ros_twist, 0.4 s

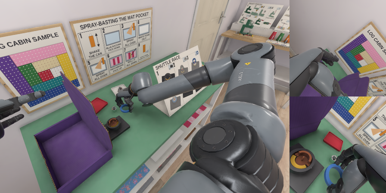R 540 -326 91, 0 0 -100, 99 16 0, 51, tips 17 10 124, 26 77 125, 6 78 125, -14 43 57. L 530 -6 349, 53 -78 -32, -66 -62 43, 96, tips 17 13 122, 29 -106 123, 6 -107 125, -18 -107 121. Base. Camera 111 -58 603, 54 -52 -66, -69 -72 0

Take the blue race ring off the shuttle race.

right_twist: {linear: {x: 0.017, y: -0.115, z: -0.127}, angular: {x: 0.00, y: -0.01, z: -0.29}}
right_gripper: {position: 0.036}
right_thumb: {thumb_x: 0.000, thumb_y: 0.000, thumb_z: 0.000}
right_index: {index_x: 0.000, index_y: 0.000, index_z: 0.000}
right_middle: {middle_x: 0.000, middle_y: 0.000, middle_z: 0.000}
right_ring: {ring_x: 0.000, ring_y: 0.000, ring_z: 0.000}
left_twist: {linear: {x: 0.000, y: 0.000, z: 0.000}, angular: {x: 0.00, y: 0.00, z: 0.00}}
left_gripper: {position: 0.096}
left_thumb: {thumb_x: 0.000, thumb_y: 0.000, thumb_z: 0.000}
left_index: {index_x: 0.000, index_y: 0.000, index_z: 0.000}
left_middle: {middle_x: 0.000, middle_y: 0.000, middle_z: 0.000}
left_ring: {ring_x: 0.000, ring_y: 0.000, ring_z: 0.000}
cmd_vel: {linear: {x: 0.000, y: 0.000}, angular: {z: 0.000}}
